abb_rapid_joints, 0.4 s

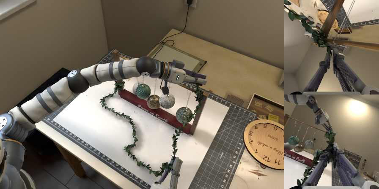R joints 66 26 125 85 14 -13 16, 585 18 197, 58 75 31, 65 -66 38, 6. L joints 118 32 102 51 -109 -44 42, 745 259 330, 91 -13 -39, -4 91 -41, 6. Torso joints 405. Camera 408 -257 975, 13 61 -79, 98 -20 0
T_ROB_R: MoveAbsJ [65.5,25.9,125.4,84.8,14.5,-13.2,15.6], vmax, fine, tool0;
T_ROB_R: g_MoveTo 6.2;
T_ROB_L: MoveAbsJ [118.5,31.7,101.8,51.1,-109.0,-43.7,42.1], vmax, fine, tool0;
T_ROB_L: g_MoveTo 6.1;
Set_torso [404.6];

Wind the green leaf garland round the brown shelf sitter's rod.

T_ROB_R: MoveAbsJ [63.6,25.6,126.4,85.7,13.4,-14.2,13.4], vmax, fine, tool0;
T_ROB_R: g_MoveTo 0.0;
T_ROB_L: MoveAbsJ [117.4,30.4,102.2,50.6,-113.9,-44.6,40.9], vmax, fine, tool0;
T_ROB_L: g_MoveTo 0.1;
